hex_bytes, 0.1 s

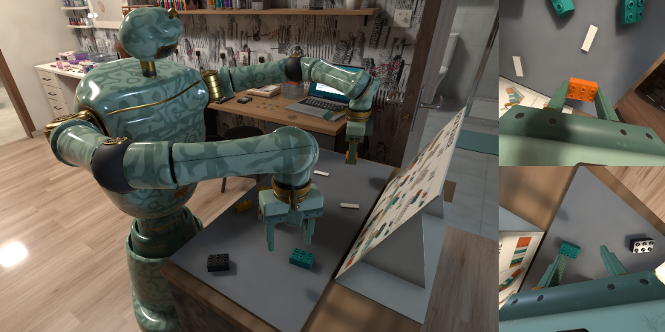R 60 449 448, -1 100 1, -98 0 -18, 66. L 289 455 800, 0 100 1, 32 -1 95, 46. Base. Camera 544, -2 51 86, 100 5 0

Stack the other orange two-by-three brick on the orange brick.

88083785E7F78037A867884E77A7E57FE7FD8EEAB2800800800
